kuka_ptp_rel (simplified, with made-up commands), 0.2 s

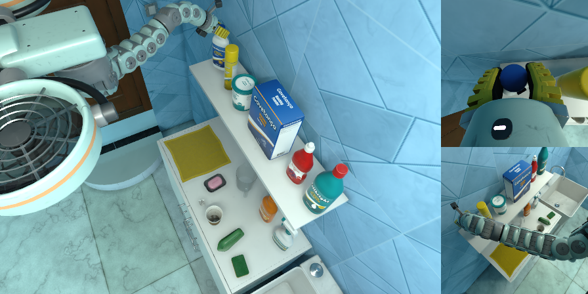R joints -70 26 24 6 -10 -20 25, 790 279 1625, 75 4 -66, 7 -100 1, 37. Torso joints 1215. Camera 305 -642 2356, 25 47 -85, 89 -46 1

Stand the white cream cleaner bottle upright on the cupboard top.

PTP_REL {A1 -2.08, A2 -0.85, A3 -1.98, A4 1.93, A5 -7.95, A6 -3.54, A7 11.75}
GRIP(28.3)
